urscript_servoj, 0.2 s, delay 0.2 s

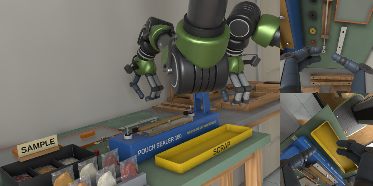R joints -30 -21 140 -34 -95 -131, 333 -146 102, 0 0 -100, -87 49 0, 47, tips 0 -32 129, 12 31 131, -12 31 130. L joints -33 25 86 -23 -75 -148, 607 -67 104, 5 0 -100, 100 1 5, 23, tips 0 20 129, 12 -19 131, -12 -19 131. Torso joints 611. Base. Camera -113 570 292, 75 -64 -17, -66 -75 -9
servoj([-0.5278, -0.3647, 2.4379, -0.5935, -1.6565, -2.2777]) # right
rq_move(161) # right
set_thumb([0.000, -0.032, 0.129]) # right
set_index([0.012, 0.031, 0.131]) # right
set_middle([-0.012, 0.031, 0.130]) # right
servoj([-0.5742, 0.4450, 1.4968, -0.3958, -1.3028, -2.5835]) # left
rq_move(209) # left
set_thumb([0.000, 0.020, 0.129]) # left
set_index([0.012, -0.019, 0.131]) # left
set_middle([-0.012, -0.019, 0.131]) # left
set_torso([0.611])
set_base([0.000, 0.000, 0.0000])

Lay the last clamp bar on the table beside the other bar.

servoj([-0.5278, -0.3638, 2.4366, -0.5942, -1.6561, -2.2778]) # right
rq_move(160) # right
set_middle([-0.012, 0.032, 0.130]) # right
servoj([-0.6156, 0.1425, 1.9412, -0.4084, -1.4563, -2.6068]) # left
set_thumb([0.000, 0.021, 0.129]) # left
set_base([0.000, 0.000, 0.0004])
